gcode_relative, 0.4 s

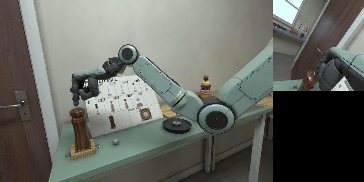R 808 130 203, 37 20 -91, 90 19 40, 0, tips 27 53 97, 23 59 149, 8 52 90, -14 48 80. Base. Camera 404 488 325, 40 -90 -19, -92 -39 -6

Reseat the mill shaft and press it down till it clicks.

G91 G1 X0.3 Y0.0 Z-5.2
M100 (index) -0.2 -0.9 -0.7
